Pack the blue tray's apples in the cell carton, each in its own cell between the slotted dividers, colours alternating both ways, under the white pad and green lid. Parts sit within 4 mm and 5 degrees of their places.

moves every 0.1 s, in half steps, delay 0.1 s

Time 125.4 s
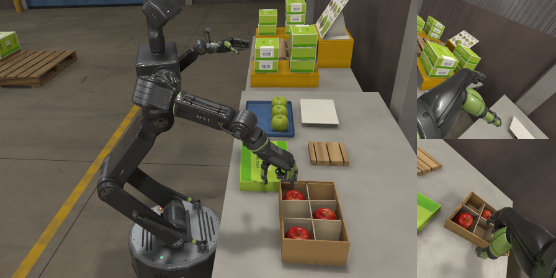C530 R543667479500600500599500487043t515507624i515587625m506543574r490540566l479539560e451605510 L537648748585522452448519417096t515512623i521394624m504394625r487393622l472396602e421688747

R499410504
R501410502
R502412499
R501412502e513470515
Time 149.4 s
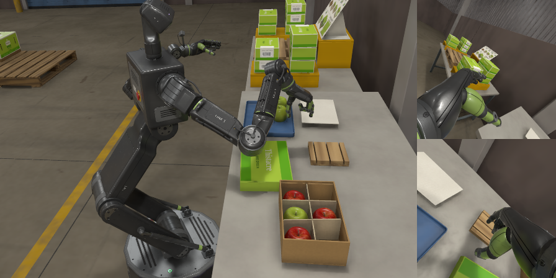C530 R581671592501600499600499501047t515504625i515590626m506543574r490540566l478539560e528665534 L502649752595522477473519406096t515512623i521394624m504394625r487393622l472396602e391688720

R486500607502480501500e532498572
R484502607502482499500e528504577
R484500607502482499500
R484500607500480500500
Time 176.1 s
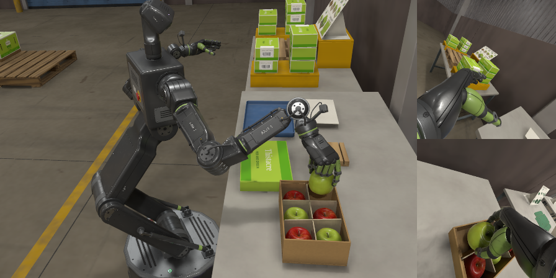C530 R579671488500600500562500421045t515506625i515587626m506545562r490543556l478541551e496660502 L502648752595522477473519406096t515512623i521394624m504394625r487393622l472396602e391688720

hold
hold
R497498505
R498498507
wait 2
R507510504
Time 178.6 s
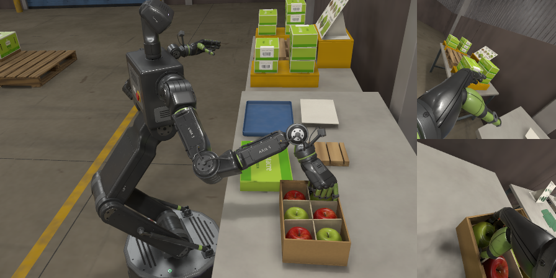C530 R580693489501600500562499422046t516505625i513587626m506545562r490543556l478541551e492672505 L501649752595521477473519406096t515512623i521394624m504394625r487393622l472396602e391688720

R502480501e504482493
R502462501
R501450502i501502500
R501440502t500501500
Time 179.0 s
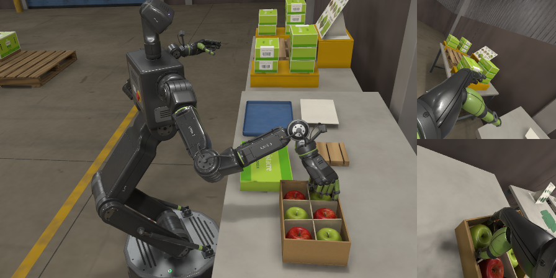C530 R580688489500600500563500422048t516504625i513587626m506545562r490543556l478541551e493669504 L502648752595522477473519406096t515512623i521394624m504394625r487393622l472396602e391688720

R501432502t500501500i500502500m500499502r500499501l500499501
R501422502i501502500m500498506r500499504l500499504
R500420500t499500500m500498507l500499503
R498448501m500499507r500499507l501499506
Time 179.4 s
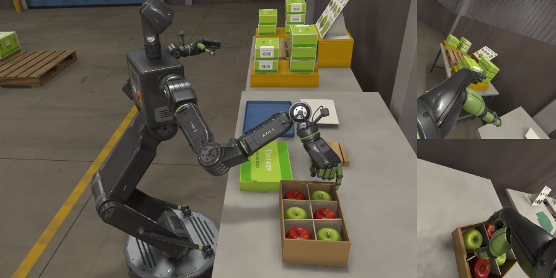C530 R581673489500600500563500422047t516504625i514589626m506544566r490541559l478540554e497662503 L502649752595522477473519406096t515512623i521394624m504394625r487393622l472396602e391688720

R499480502m500500506
Rr500499505l501499504
Rr500500502
Rm500500501
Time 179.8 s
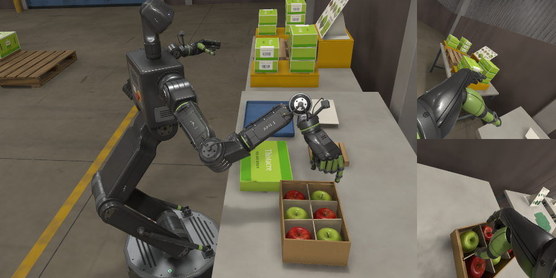C530 R580669489500600500563500422048t515504625i515590626m506543573r490540565l479539559e498658502 L502649752595522477473519406096t515512623i521394624m504394625r487393622l472396602e391688720

hold
R481502487500496500500i500499500
R447506462502490499500t501506500i501494500m500500499r500500499l500500499
R422508444502484499500t500501500i500499500m500500501r500500501l500500501
R414508436500484500500t501508500i501493500m500500499r500500499l500500499
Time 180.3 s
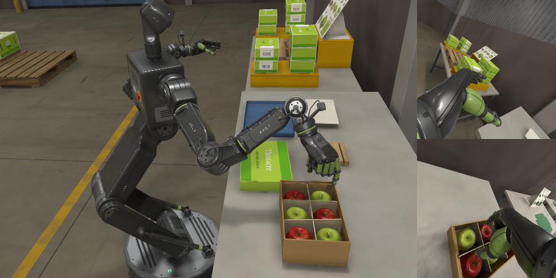C530 R575669485500600501565500424046t515505625i515588626m506543574r490540565l479539559e495663502 L502649752595522477473519406096t515512623i521394624m504394625r487393622l472396602e391688720

R412508437498484501500t500501500i500498500m500500501r500500501l500500501e449542505
R414508438498484501500t500508500i500491500m500500498r500500499l500500499
R417508440500484500500t500497500i500504500m500500501r500500501l500500501
R420512443500484500500
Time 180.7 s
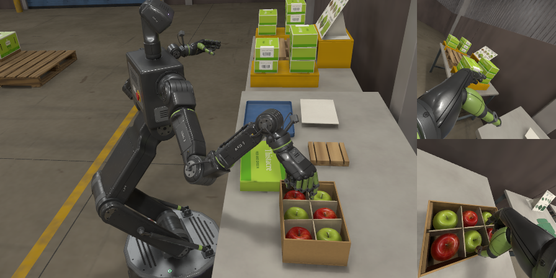C530 R556671471501600500574500433038t515510625i515582626m506543574r490540565l478539559e484674504 L501648752595521477473519406096t515512623i521394624m504394625r487393622l472396602e391688720

R439518456499488502500
R471528480499494502500
R493528496
R501520502
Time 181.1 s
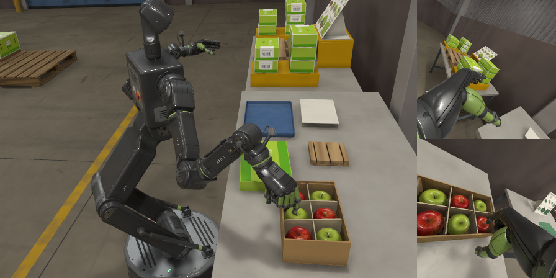C530 R543676461500600501580500440043t515507625i515587626m506543574r490540566l478539560e478679506 L501648752595521477473519406096t515512623i521394624m504394625r487393622l472396602e391688719

R503510503
R502502501
R501500502
hold
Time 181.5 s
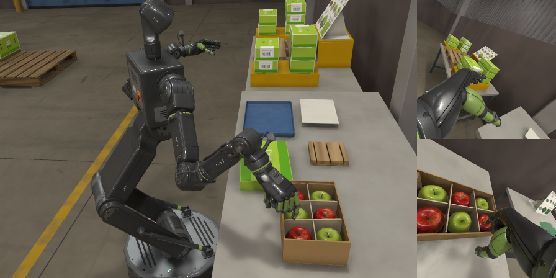C530 R543679461500600500580500440043t515507625i515587626m506543574r490540566l478539560e477680507 L501648752595522477473519406096t515512623i521394624m504394625r487393622l472396602e391688719

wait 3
R502498501
hold
hold
R503498503
hold
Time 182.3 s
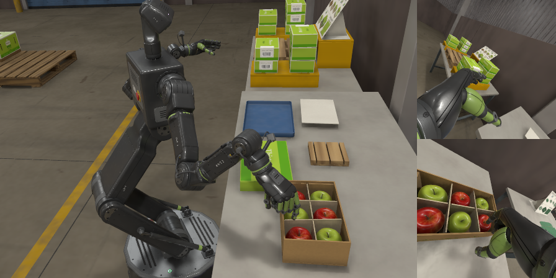C530 R543679461500600500580500440043t515507625i515587626m506543574r490540566l478539560e477680507 L501648752595521477473519406096t515512623i521394624m504394625r487393622l472396602e391688719

hold
R501514504
R502532506
R502534508
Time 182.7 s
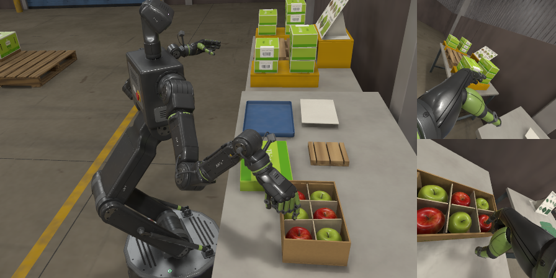C530 R544681461500600500580500440043t515507625i515587626m506543574r490540566l478539560e476681507 L501648752595521477473519406096t515512623i521394624m504394625r487393622l472396602e391688719

R503524510
R502512512
R502502514
R502494514
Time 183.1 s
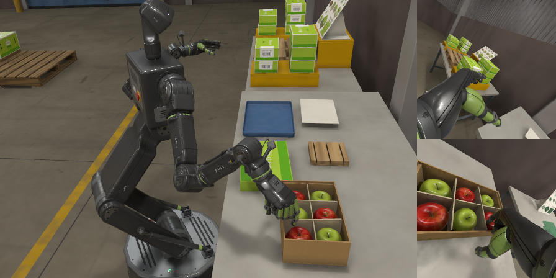C530 R544687463500600500580500440043t515507625i515587626m506543574r490540566l478539560e475685510 L501648752595522477473519406096t515512623i521394624m504394625r487393622l472396602e391688719

R501488510
R501478502
R501464496
R501450498
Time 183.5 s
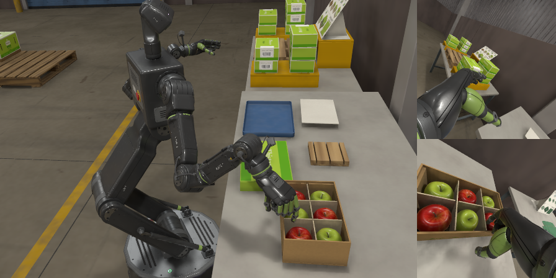C530 R544684465500600500580500440043t515507625i515587626m506543574r490540566l478539560e475684509 L501648752595521477473519406096t515512623i521394624m504394625r487393622l472396602e391688719

R501440502
R501430504500498500500
R501430504
R501448502e511466480
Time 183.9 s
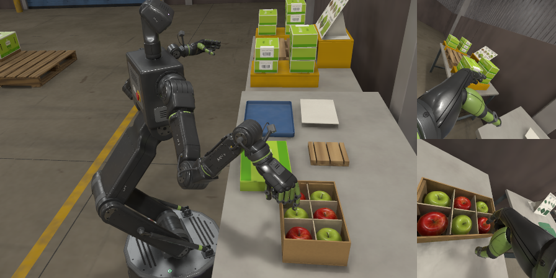C530 R544672464500600500580500440043t515507625i515587626m506543574r490540566l478539560e479677505 L501648752595521477473519406096t515512623i521394624m504394625r487393622l472396602e391688719

R501470502
R501486502
hold
hold
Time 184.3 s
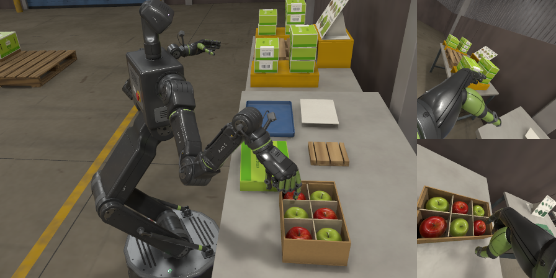C530 R544664464500600500580500441043t515507625i515587626m506543574r490540566l478539560e481672502 L501648752595521477473519406096t515512623i521394624m504394625r487393622l472396602e391688720

hold
B500496495
B500488485
B499478474
B499470464
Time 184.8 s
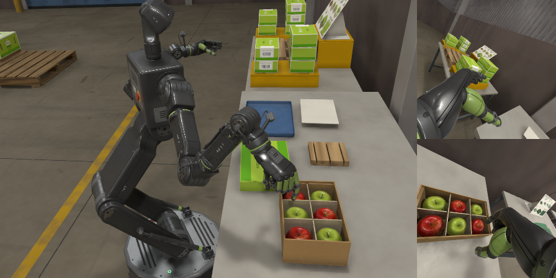C530 R541663461500600500579500439043t515507625i515587626m506543574r490540566l478539560e480672499 L505649749594521475471519406096t515512623i521394624m504394625r487393622l472396602e394688718

B499463455
B498456447
B497450440
B496445434
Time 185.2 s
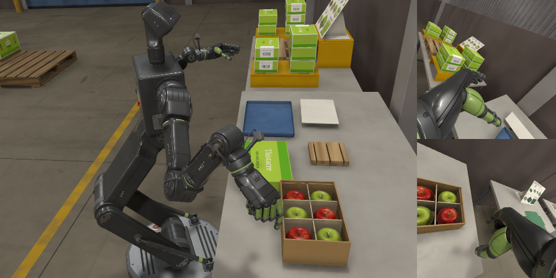C530 R525664432500600500570500429043t516507625i515587626m506543574r490540566l478539560e468672479 L527649723590521462458519411096t515512623i521394624m504394625r487393622l472396602e413688708

B496442430
B496440427
B495439426
B495439426
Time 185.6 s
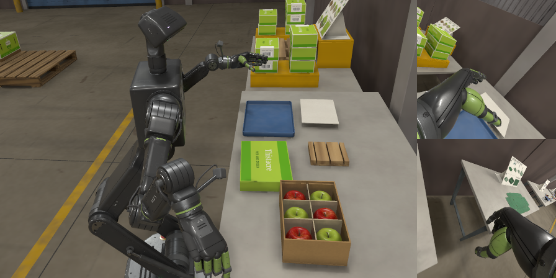C530 R490664393500600500554500416043t516507625i515587626m506543574r490540566l478539560e445672451 L555649676580522444440519422096t515512623i521394624m504394625r487393622l472396602e439688686

B496441428
B496443431
B496447436
B497453442
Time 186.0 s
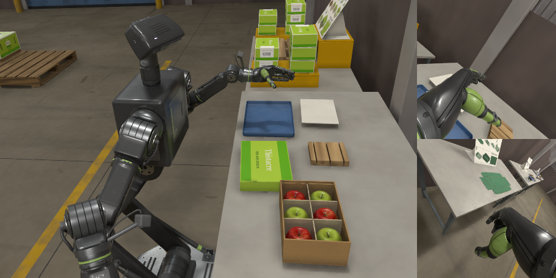C530 R446665360500600500534500406043t515507625i515587626m506543574r490540566l478539560e415672427 L572648622566522428424519437096t515512623i521394624m504394625r487393622l472396602e462688658

B498459450
B499466458
B499473467
B499482478
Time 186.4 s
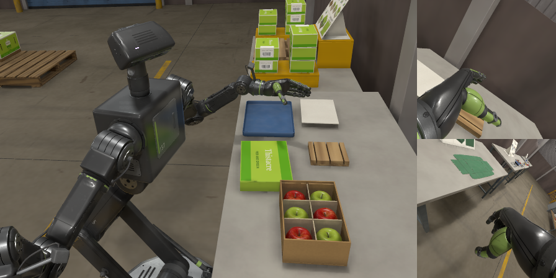C530 R410665344500600500518500402043t515507625i515587626m506543574r490540566l478539560e391672415 L576648583553522418416519450096t515512623i521394624m504394625r487393622l472396602e473688636

B500491489
hold
hold
hold
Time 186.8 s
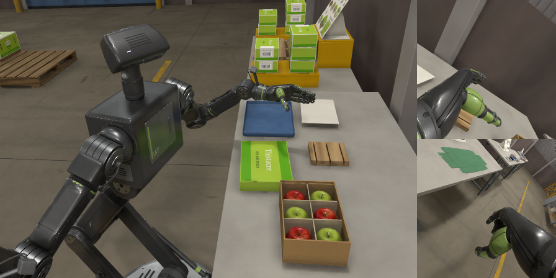C530 R400664341500600500514500401043t515507625i515587626m506543574r490540566l478539560e384672413 L576648572550521416413519454096t515512623i521394624m504394625r487393622l472396602e476688629

hold
hold
R536496516489488497500t500503500i500496500 L510502512510490505500t500489501i500511501m500512500r500512500l500509504
R571490535477478494500 L519508528519478513500
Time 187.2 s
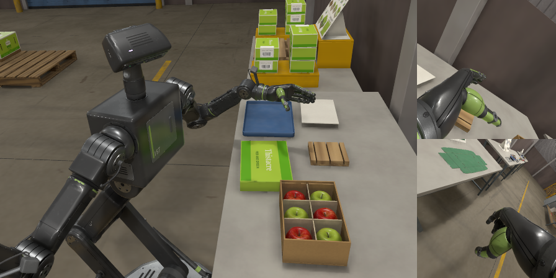C530 R401664341500600500514500401043t515507625i515587626m506543574r490540566l478539560e384672413 L576648572550522416413519454096t515512623i521394624m504394625r487393622l472396602e476688629

R584488541475476493500t500499500i500501500 L523508535521474514500t500487501i500513500m500512500r500511500
R584490541475474493500t500505500i500496500m500500499r500500499l501500499 L523508535523474514500t500488500i500511500m500512500r500512500l501507503
R583492540476472491500t500501500i500499500m500501500r500499500l501500500 L522508531523474514500t500488500i500512500m500512500r500512500l501518503
R581492538476474489500t500504500i500494500m500500499r500500499l501500499 L519506530523474514500t500488500i500512500m500512500r500512500l500519503
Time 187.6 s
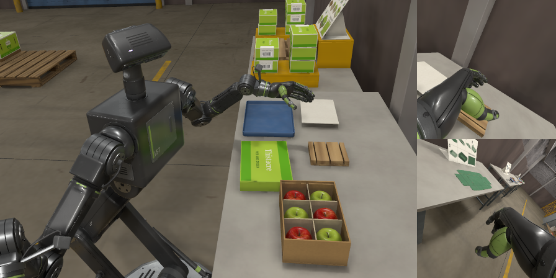C530 R417662349506598482531481407040t515509625i515585626m506543574r490540566l478539560e387681417 L581651580561539431421519442073t515497625i521410625m504409625r488408622l472405607e482685630

R579494539478474488500t500498500i500500499m500500501r500500501l500500501 L519506530523474514500t500489500i500512500m500512500r500512500l500514501
R577496539478474488500t500499500i500501500l500501500 L521508529523474514500t500490500i500512500m500512500r500512500l500510500
R577496539477474486500l500500501e518536530 L522508531523474514500t500491500i500510500m500511500r500512500l500504500
R579496539478474484500e518534532 L522508531523474514500t500491500i500505500m500505500r500505500l500504500
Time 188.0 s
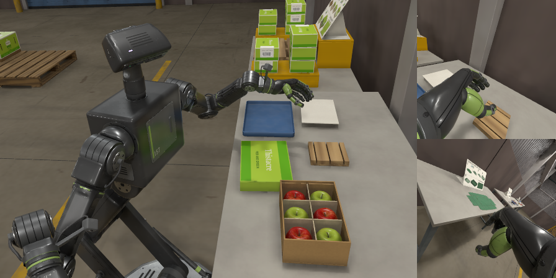C530 R435661357519593468546462420037t515510625i515582625m506543574r490540566l479539560e392690423 L585653587567556452432522430043t515483625i521426625m504425625r488424622l472426610e490678634

R577496539480474483500e524534532 L521508529523474514500t500497500i500503500m500504500r500504500
R575498540480474483500l500500499 L523506527523474514500t500496500
R575500540482474482500 L523508527523474514500t500494498i500505499m500504499e541430512
R577500539482472481500 L523508528523474514500t500499500i500501500m500501500
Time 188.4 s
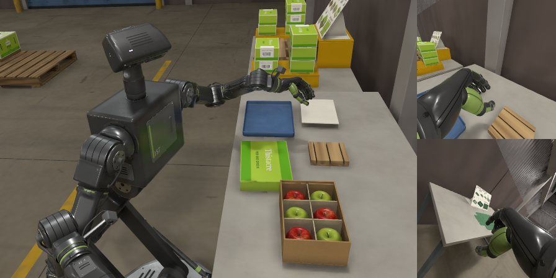C530 R453660366537583459555444438038t515510625i515583626m506543575r490540567l479539560e396698430 L590656594568570477444528422029t515476625i521432625m504432625r488431622l472430610e498666637

R580500543484472482500 L522508531521474514500t499500500
R582500544487470483500 L522508531521474514500t500502501
R587500547489468485500 L523510527523476514500i500499500m500499500
R590500548492468488500 L522510525523476514500
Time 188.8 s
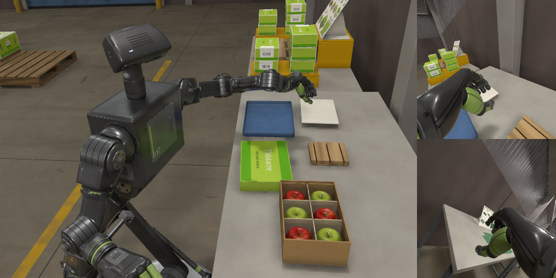C530 R471659376557572460558430458038t515510625i515583626m506543575r490540567l479539559e403704437 L595658603562578503457537417026t515474624i521433625m504433625r488432622l472430610e508657635

R590500548495468491500 L523510527523474514500
R590502550498468494500e536500489 L523508527522474512500
R590502550500468500500e541494477 L523508527522476512500
R591500552502468506500e541484462 L523510527523476514500
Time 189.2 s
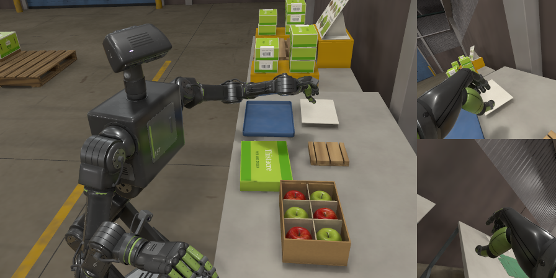C530 R492660387570566472562425476038t515510625i515583626m506543575r490540567l479539559e410705437 L600661610550582528469547417027t515474625i521432625m504432625r488432622l472430610e517661626

R589500552503468511500e544476453 L523510528523474514500
R588500550502468514500e551472449 L523510528522474512500
R584500550501468518500e557464447 L523510528522474512500
R580500549503470522500 L523512528521476513500
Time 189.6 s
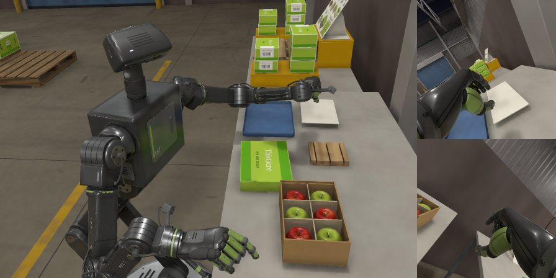C530 R513660400569572490571431491038t515510625i515583626m506543575r490540567l479539559e420700427 L605663617534580550479558422027t515474625i521432625m504432625r488432622l472430610e524661617

R575500548501472525500 L522516531521476513500
R573500549499474525500 L519526530521476513500
R573500549499474525500e584454472 L512542517515484508500
R573502549497474526500e592454485 L504556507
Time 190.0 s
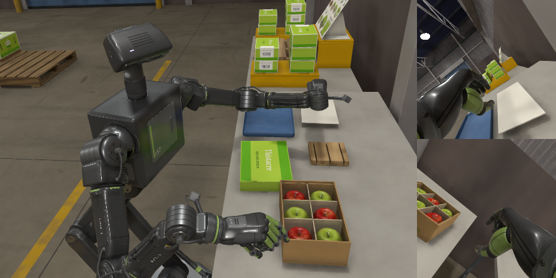C530 R530662411555584504583445508038t515510625i515583626m506543575r490540567l479539559e435690417 L610668624514573567487569428027t515474625i521432625m504432625r488432622l472430610e531661607

R572502551495474525500e593450495 L499564502502500499500
R572502551493474525500e591448504 L496562501
R572504551493474525500 L496554501
R573504553492474523500 L496544499
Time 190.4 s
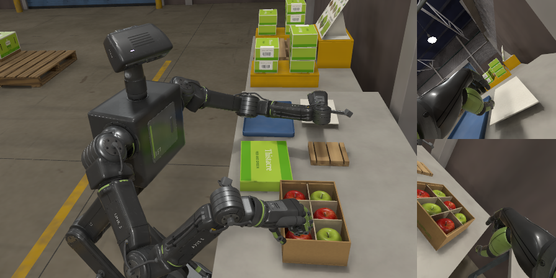C530 R546663423535593510589463527038t515510625i515583626m506543575r490540567l479539559e455680415 L610681625512571570488571430027t515474625i521432625m504432625r488432622l472430610e530666604

R571504554490474522500 L498530499
R569506556488474522500 L498518499
R569508556488474522500 L498506499
R569510556487474521500 L496502499
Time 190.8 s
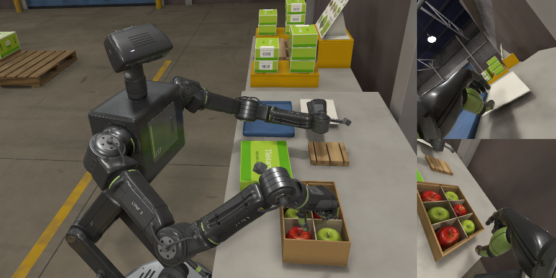C530 R562665434516598508587483547038t515510625i515583626m506543575r490540567l479539559e474666421 L610689625512571570488571430027t515474625i521432625m504432625r488432622l472430610e529669602

R556522548488478516500
R543534537491484513500
R522540518495492506500
R503534503498498501500
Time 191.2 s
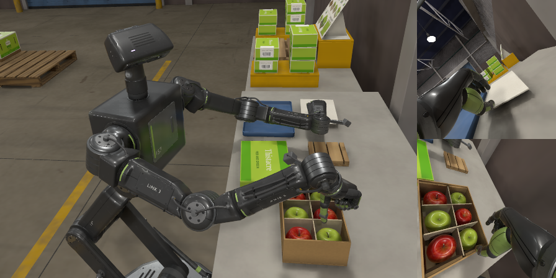C530 R575671445500600501579499561038t515510625i515583626m506543575r490540567l479539559e489652433 L610690625512571570488571430027t515474625i521432625m504432625r488432622l472430610e529670603

R495526497
R495514497
R498506499 L498496501
R498502501
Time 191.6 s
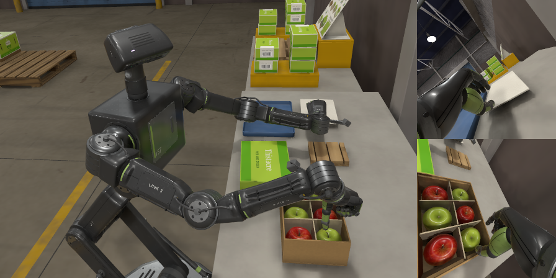C530 R576677445500600500578500562038t515510625i515583626m506543575r490540567l479539559e489654434 L610690625512571570488571430027t515474625i521432625m504432625r488432622l472430610e529670603

hold
hold
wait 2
R496498499
R493498498
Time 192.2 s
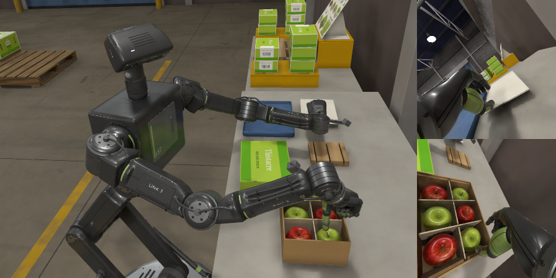C530 R576677445500600500578500562038t515510625i515583626m506543575r490540567l479539559e489654434 L610690625512571570488571430027t515474625i521432625m504432625r488432622l472430610e529670603

R491498497
hold
hold
hold
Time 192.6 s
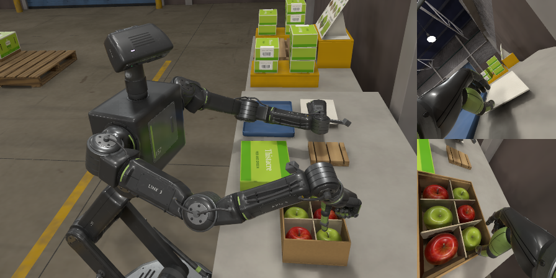C530 R575678445500600500578500562038t515510625i515583626m506543575r490540567l479539559e488655434 L610690625512571570488571430027t515474625i521432625m504432625r488432622l472430610e529670603

R494506502
R491514505
R490516503500502500500
R490518503
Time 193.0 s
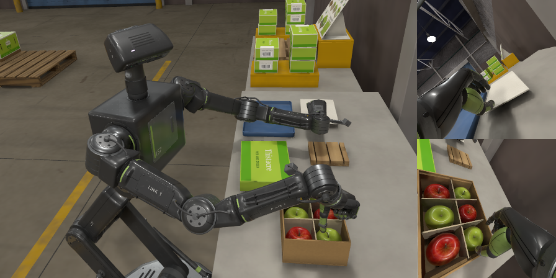C530 R574680446500600500578500562038t515510625i515583626m506543575r490540567l479539559e488657434 L610690625512571570488571430027t515474625i521432625m504432625r488432622l472430610e529670603

R492526502
R494532500
R498536499
R498536499
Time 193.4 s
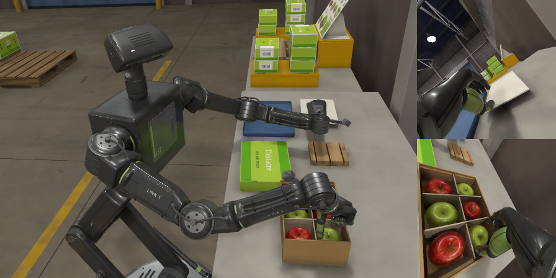C530 R574686446500600500579500562038t515510625i515583626m506543575r490540567l479539559e486661434 L610690625512571570488571430027t515474625i521432625m504432625r488432622l472430610e529670603

R498528501
R501514502
R502506501
R502500501t500505500i500496500m500500499r500500499
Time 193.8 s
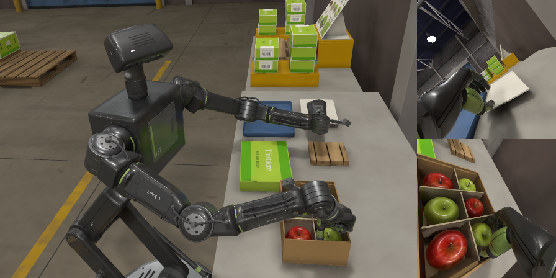C530 R574691446499600500579500562039t515509625i515584626m506543575r490540567l479539559e485664434 L610690625512571570488571430027t515474625i521432625m504432625r488432622l472430610e529670602

Rt500512499i501489499m500500497r500500497l500501498
R498496501t500519498i501483498l501500497
R498486499t501518498i501485498m500500497r500500497l501501497
R495470497t501514499i501488499m500500497r500500497l501501498
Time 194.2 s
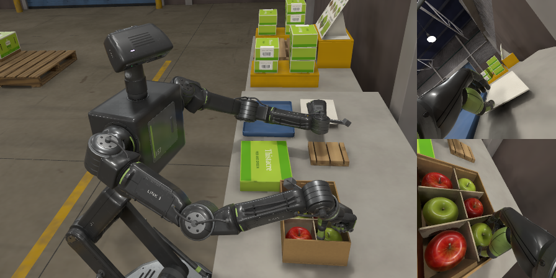C530 R575691447499600500579501562037t515511625i515581626m506543572r490540564l479539557e486663435 L610690625512571570488571430027t515474625i521432625m504432625r488432622l472430610e529670602

R495446497t500508499i500493499m500500497r500500497l500500498
R494434500t499498500i499503500m500500497r500500497l500500498
R496432501t499488501i499512501m500500505r500499503l500499504
R498440501
